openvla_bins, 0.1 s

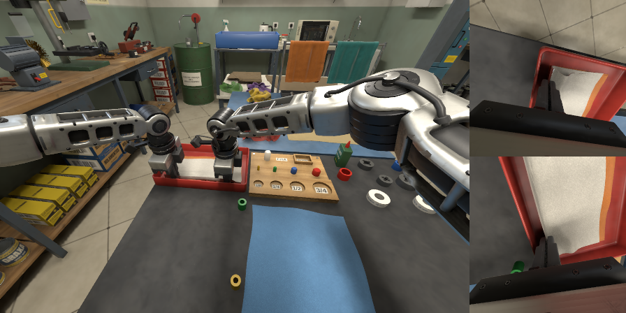R -24 72 560, 1 70 71, 9 -71 70, 2. L -193 61 574, 1 71 71, 10 -70 70, 2. Base. Head 0 39. Camera 438, 0 -78 -63

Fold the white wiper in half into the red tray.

128 127 128 127 128 128 28 128 128 128 128 128 128 40 128 128 128 128 128
